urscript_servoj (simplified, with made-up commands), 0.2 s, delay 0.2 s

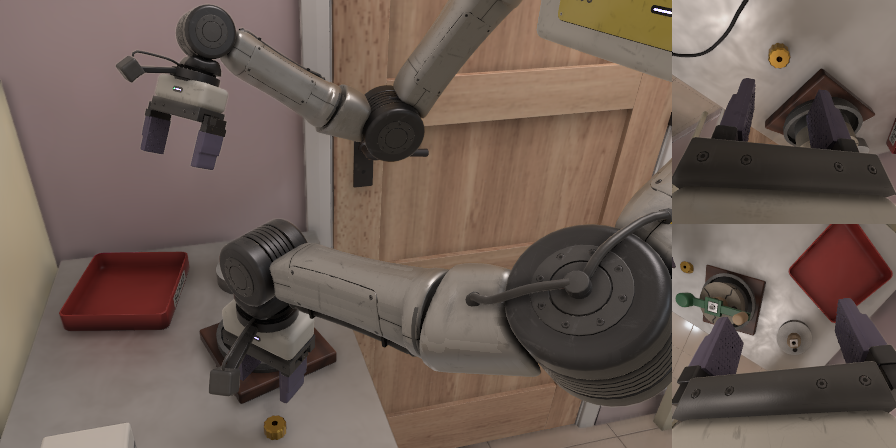R joints 24 12 5 100 29 -102 147, 565 -286 284, 37 29 -88, 61 -79 0, 94. L joints 50 12 -81 72 -127 75 101, 507 9 103, 2 -6 -100, 65 -76 6, 53. Torso joints 669. Base. Camera 592 510 611, -28 -82 -51, -95 32 0
right: servoj([0.4181, 0.2126, 0.0793, 1.7506, 0.5118, -1.7868, 2.5665])
right: rq_move(0)
left: servoj([0.8670, 0.2108, -1.4051, 1.2579, -2.2147, 1.3009, 1.7622])
left: rq_move(110)
set_torso([0.669])
set_base([0.000, 0.000, 0.0000])

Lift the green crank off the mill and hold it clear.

left: servoj([0.9274, 0.2549, -1.4230, 1.3783, -2.1469, 1.2989, 1.4940])
